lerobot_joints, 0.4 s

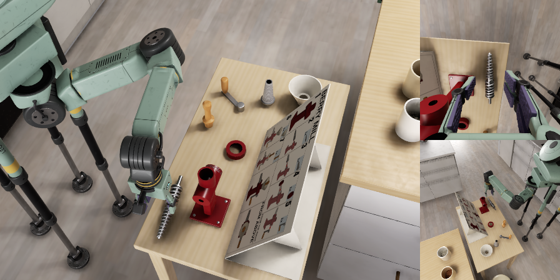R joints -51 106 75 110 69 100 8, 656 -47 124, -2 3 -100, -95 -33 0, 58. Torso joints 596. Base. Camera 1123 -386 1178, -37 44 -82, 82 58 -5
{"j1.pos": -51.1, "j2.pos": 106.4, "j3.pos": 74.5, "j4.pos": 110.0, "j5.pos": 69.2, "j6.pos": 100.4, "j7.pos": 8.2, "grip.pos": 49, "t1.pos": 595.9, "forward.pos": 0.0, "left.pos": 0.0, "turn_left.pos": 0.0}

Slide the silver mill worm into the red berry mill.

{"j1.pos": -51.6, "j2.pos": 103.5, "j3.pos": 78.1, "j4.pos": 113.5, "j5.pos": 73.2, "j6.pos": 96.9, "j7.pos": 7.5, "grip.pos": 49, "t1.pos": 595.9, "forward.pos": -0.2, "left.pos": 0.1, "turn_left.pos": 0.0}
